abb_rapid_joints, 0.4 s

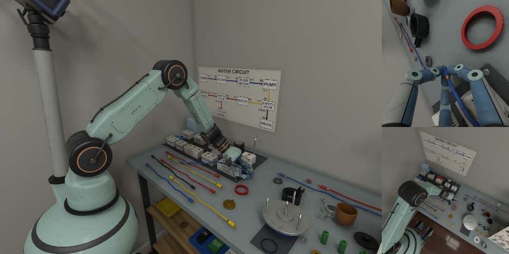R joints 6 44 101 -90 41 -19, 545 -226 39, 26 -70 -67, 5 70 -71, 7, tips 0 -12 145, 11 6 145, -9 5 146. Torso joints 274. Base. Camera -147 -632 590, 61 70 -38, 74 -67 -5
MoveAbsJ [5.7,44.2,101.4,-89.6,41.2,-19.3], vmax, fine, tool0;
g_MoveTo 7.0;
Set_thumb [0.0,-11.8,145.1];
Set_index [11.3,6.2,145.4];
Set_middle [-8.5,4.9,145.5];
Set_torso [274.4];
Set_base [0.0,0.0,0.0];

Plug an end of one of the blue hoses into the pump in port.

MoveAbsJ [6.2,41.5,103.5,-90.8,40.1,-16.5], vmax, fine, tool0;
g_MoveTo 9.5;
Set_thumb [0.0,7.1,133.7];
Set_index [-13.3,-6.8,127.8];
Set_middle [14.4,-8.1,127.7];
Set_base [-0.1,-0.2,0.0];
